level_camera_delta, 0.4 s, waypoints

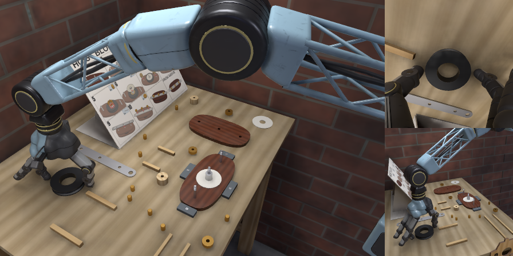R -337 665 603, -1 100 0, -98 -1 17, 103, tips 0 -64 176, 30 123 158, 0 63 178, -30 123 158. Camera 688, 1 63 78, 100 -2 0

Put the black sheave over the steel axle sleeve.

R500500500500500500488t500506500i500502499m500494500r500502499
